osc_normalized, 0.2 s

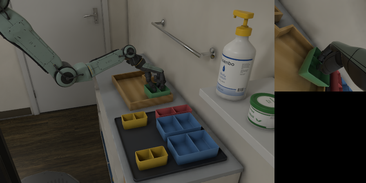R 754 19 61, 7 -32 -94, 99 -10 10, 0, tips 19 45 148, 31 62 150, 8 65 149, -14 52 68. Base. Camera 226 -994 686, 33 81 -49, 92 -38 -1

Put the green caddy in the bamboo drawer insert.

[0.008, -0.013, -0.071, 0.000, 0.000, 0.000, 1.00, 0.000, 0.000, 0.000, 0.000, 0.000, 0.000, 0.000, 0.000, 0.000, 0.000, 0.000, 0.000, 0.000, 0.000, 0.000]
